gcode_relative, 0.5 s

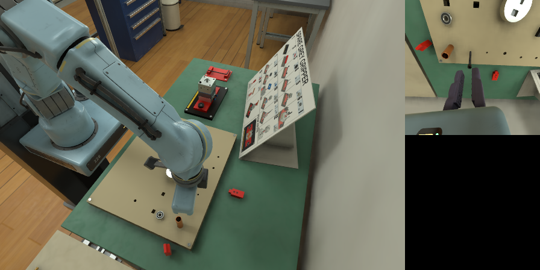R 584 -98 94, -1 0 -100, -26 97 0, 16. Base. Camera 712 -303 602, -26 58 -77, 92 38 -2

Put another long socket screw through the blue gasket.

G91 G1 X-0.7 Y-1.4 Z-17.8 A0.0 B0.0 C0.5 S15.8
